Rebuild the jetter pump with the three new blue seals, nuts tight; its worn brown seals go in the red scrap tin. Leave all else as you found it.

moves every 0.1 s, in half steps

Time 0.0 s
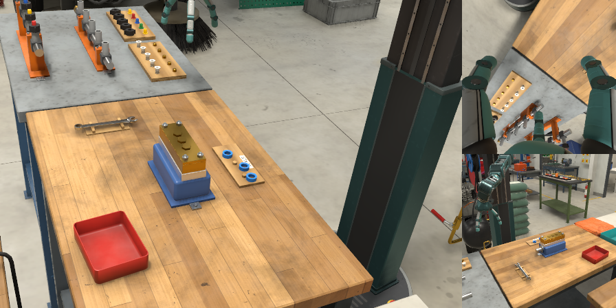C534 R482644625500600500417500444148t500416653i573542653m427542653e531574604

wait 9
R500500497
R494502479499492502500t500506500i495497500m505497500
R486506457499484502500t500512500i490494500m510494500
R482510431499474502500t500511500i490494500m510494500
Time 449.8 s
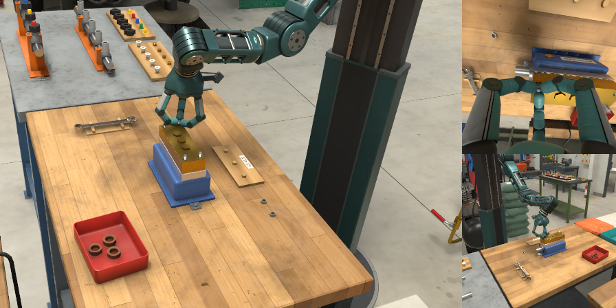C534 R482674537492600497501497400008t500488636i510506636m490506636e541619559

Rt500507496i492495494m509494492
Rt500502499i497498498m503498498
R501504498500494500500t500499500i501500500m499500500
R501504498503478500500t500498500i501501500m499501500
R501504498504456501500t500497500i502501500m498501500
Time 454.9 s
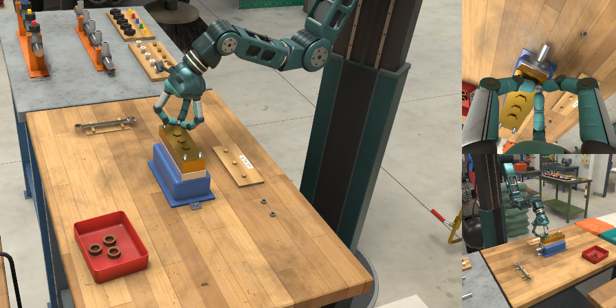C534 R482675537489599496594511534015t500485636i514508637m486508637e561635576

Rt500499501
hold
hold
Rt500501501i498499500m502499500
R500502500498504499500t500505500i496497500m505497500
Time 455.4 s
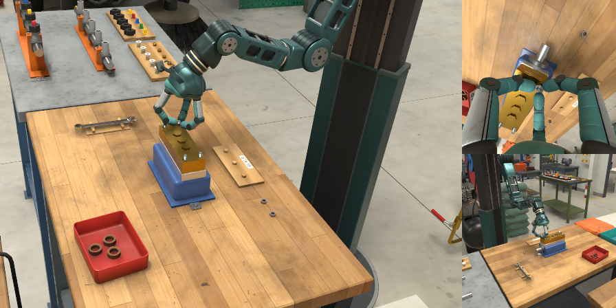C534 R482675537489599496594511533014t500485636i513508637m486508637e561635576

R500502500498520499500
R500502500497542497500t500500499i499500500m505497500
R501504498494574495500t500503497i495497496m505497496
R501504498489602494500
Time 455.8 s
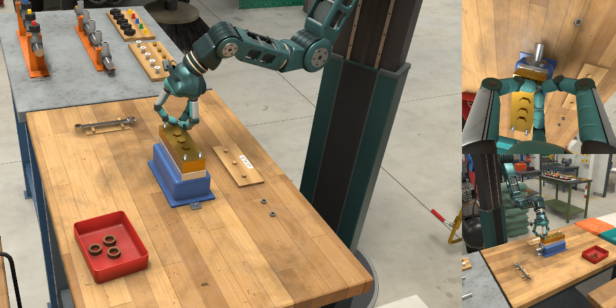C534 R482675537490599496600510502009t500486636i512507637m490506637e560634574

R500502500488614495500m503498496
R500502500488616495500t500505498m504498496
R500502500489614494500i494496496m505497496
R500502500489614494500
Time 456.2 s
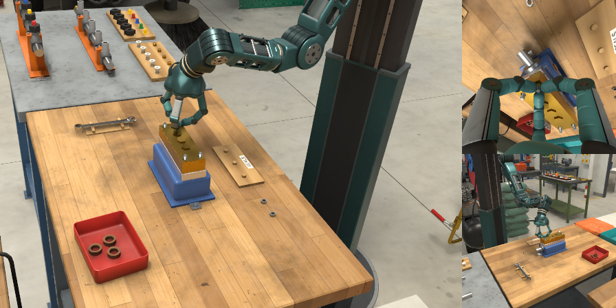C534 R482675537490599494566502425009t500487636i511506636m490506636e552628565

R501502498489614494500t500505497i493496495m507496495
R501500498491606495500
R500500500495566496500t500506497i492495494m508495494
Rt500507496i491494493m509495493
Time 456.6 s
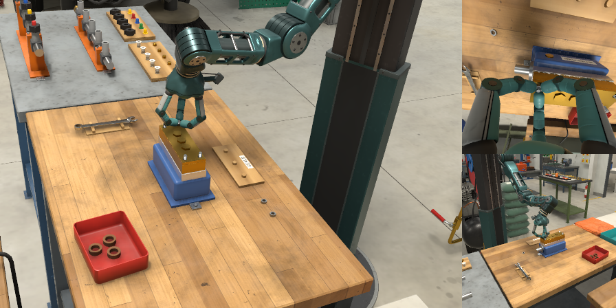C534 R482675537489599496502496400009t500486636i511506636m490506636e543620560

R502502501498504499500
Rt500509495i491494493m510494492
Rt500509494i490493492m511493491
Rt500507495i492495494m508495493
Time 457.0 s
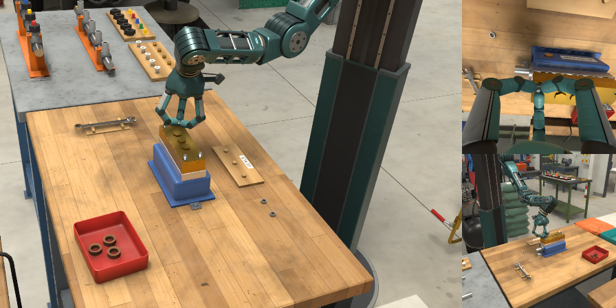C534 R482674537489599495500495400008t500487637i511506636m490506637e542620560

R502506501501498498500t500502498i497498498m503498498
R500506500501494498500t500499500i501500500m499500500
R500508500501478498500t500498500i501501500m499501500
R500508500501458496500t500497500i502501500m498501500
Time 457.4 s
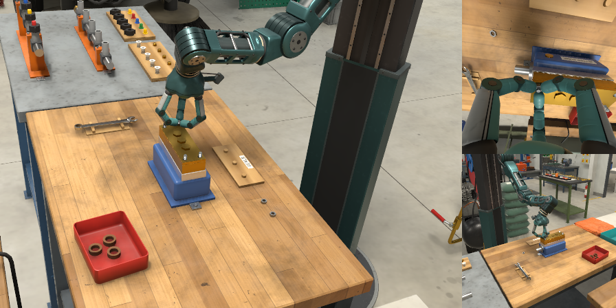C534 R482675537490599495506496400010t500486636i511506636m489506636e543621560

R500506500502428494500t500497500i503501500m497502500
R498504499505400494500
R498502499508388496500
R497500500508386499500t500498502i502501501
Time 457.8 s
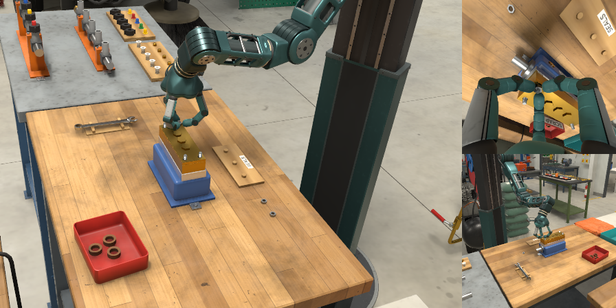C534 R483675537499600495566497425015t500484635i513508636m486508636e549626564

R497500500508386499500
R498500499507392501500i500500501
R497502500505432504500
R497502500502474504500t500499502i499500500
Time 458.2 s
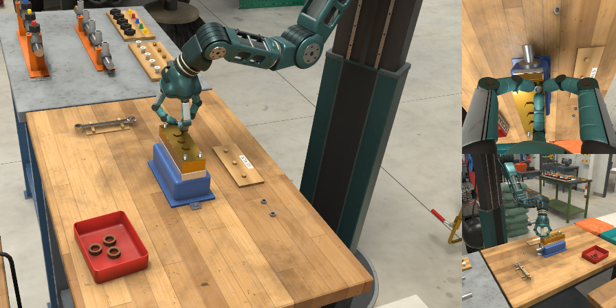C534 R483675537501600500599499484016t500483636i514508637m486508636e554631569

Rm500500501
hold
R496502499t500502501m502499500
Rt500505500m504498500
R496502499500500500500m504498500
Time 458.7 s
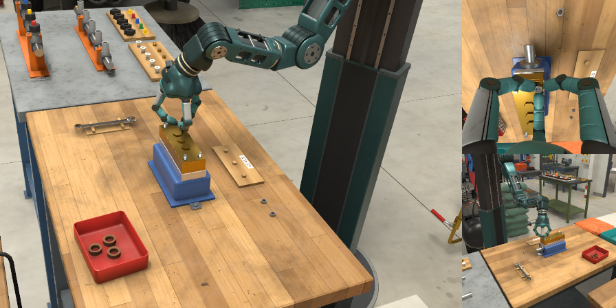C534 R483675537500600500599500486014t500485636i515509637m488507636e554631570

R496502499500502500500t500499500m504498500
R497502497500504500500t500504497i492495495m506497496
R498502499500518500500t500513490i480489483m517490485
R497502500502540501500t500521483i472484471m524486473
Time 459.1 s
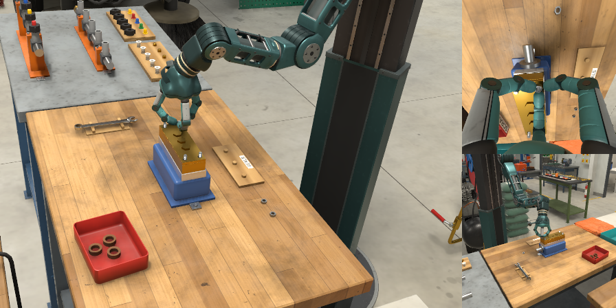C534 R483675537501600500598499479011t500486636i514508637m490506636e553630569

R496502499502572501500t500523481i471483467m526485470
R497502500500598500500
R497502500500612500500t500523480i475485473
R497502500503608500500
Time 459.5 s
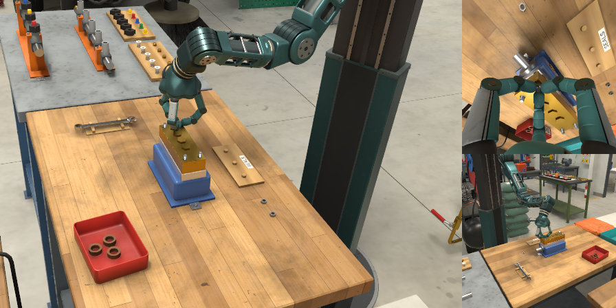C534 R482675537501600499564498423008t500486636i511506635m491505636e546624562

R499502502504568501500
R499502502502524501500
hold
hold
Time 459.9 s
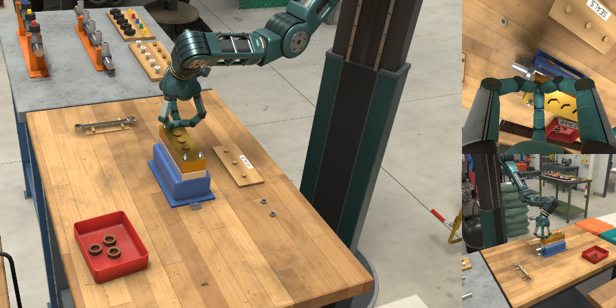C534 R482675537500600500538500407008t500486636i511506635m491505636e542620559

R500500503t500513491i486491489m515491487
R500498503500492500500t500499500i499500500m501500500
R500498503500458503500i501500500m499500500
R500500503502422507500t500498500i501501500m498501500
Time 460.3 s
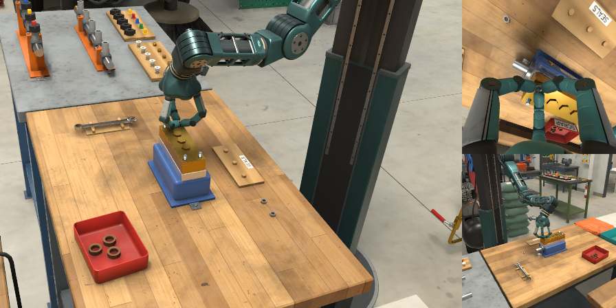C534 R482675537500600500550500413009t500485636i512507635m491505636e545622560

R502500501502398510500t500498500i502501500m498501500
R502500501502386510500t500498500
R499500502501382508500
R499500502501388508500i500500499
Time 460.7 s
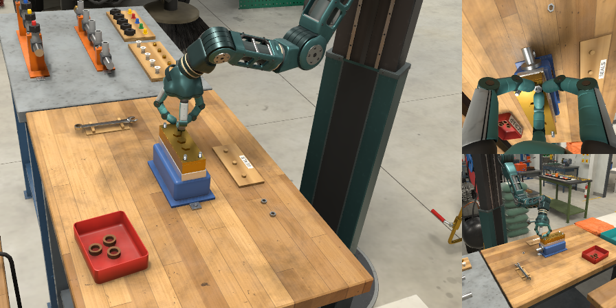C534 R482675537495600499597505476013t500483636i513508635m489506636e556632570

R496498499499428507500i499500500
hold
hold
Rm500500499
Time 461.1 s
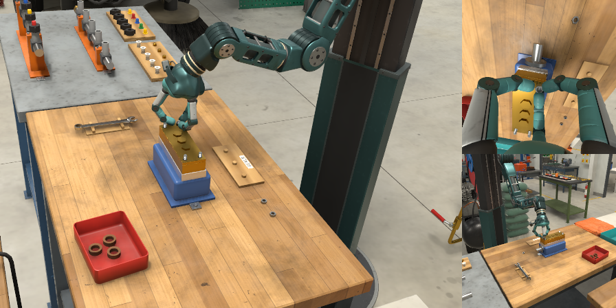C534 R482675537492600497599508507013t500483636i513507635m489507636e559634574

hold
hold
Ri500500499
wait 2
R500498500t500505500i497498501m503498501
hold
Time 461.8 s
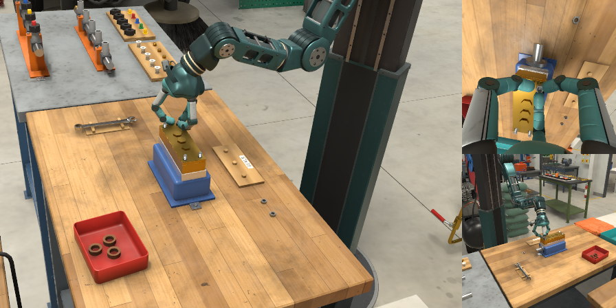C534 R482675537492600497599508507012t500484636i513507635m489506635e559634574

R500498500500502500500t500505500i502501501m503498501
R500500500500506500500t500505500m499501500
R500502500498518499500t500502500
R500502500497536497500t500502498i494497497m506497496
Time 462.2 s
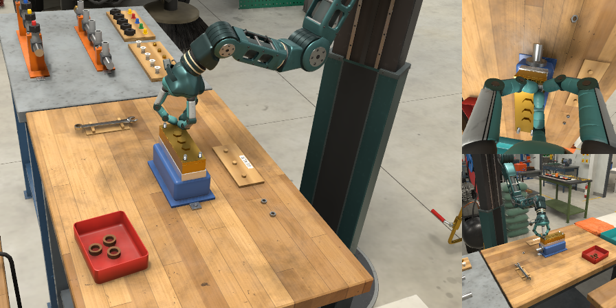C534 R482674537492600497600508500010t500489637i514508636m489506637e559634573

R502504501495564496500
R503502500495586496500
R502502501493596496500t500503498
R500504500493592496500t500505496i494497497m506496496
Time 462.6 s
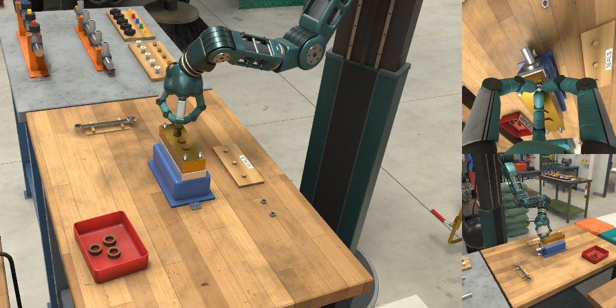C534 R482674537492600496583504445009t500487637i513507636m490506637e554630567

R500504500497558497500t500506496i494496496
Rt500506496i493495496m507495495
R502502501500504500500t500506496i492495495m508495494
Rt500507496i492494495m508494494
